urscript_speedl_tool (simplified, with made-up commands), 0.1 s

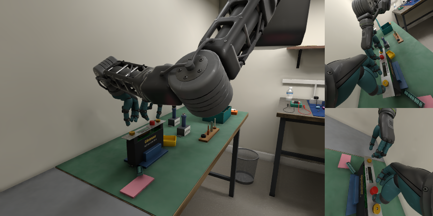R -49 254 849, 0 100 -1, -91 0 -42, 36, tips 15 21 125, 24 72 125, 6 72 125, -10 40 66. L -125 230 721, 0 100 0, -29 0 -96, 33, tips 15 -23 124, 24 -71 126, 6 -70 125, -10 -40 66. Base. Camera 432, 0 24 97, 100 1 0

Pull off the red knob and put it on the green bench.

right: speedl(in_tool([-0.003, 0.000, 0.064, 0.00, 0.00, 0.00]), a=5)
right: rq_move(180)
right: set_thumb([-0.001, 0.062, 0.000])
right: set_index([0.000, -0.047, 0.004])
right: set_middle([0.000, -0.052, 0.000])
right: set_ring([0.000, 0.000, 0.000])
left: speedl(in_tool([0.000, 0.000, 0.000, 0.00, 0.00, 0.00]), a=5)
left: rq_move(169)
left: set_thumb([0.000, 0.000, 0.000])
left: set_index([0.000, 0.000, 0.000])
left: set_middle([0.000, 0.000, 0.000])
left: set_ring([0.000, 0.000, 0.000])
set_base([0.000, 0.000, 0.00])
